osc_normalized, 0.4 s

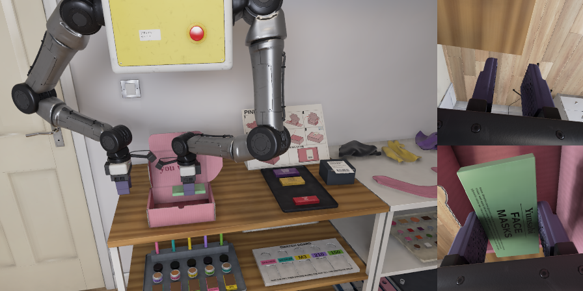R 145 6 109, 0 0 -100, 99 11 0, 57. L 40 207 177, 1 0 -100, -99 -10 0, 30. Base. Camera -875 -98 677, 93 -1 -37, -2 -100 -3

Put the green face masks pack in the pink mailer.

[-0.015, 0.151, 0.002, 0.000, 0.000, 0.000, -0.15, 0.000, 0.000, 0.000, 0.000, 0.000, 0.000, 0.36, 0.000, 0.000, 0.000]
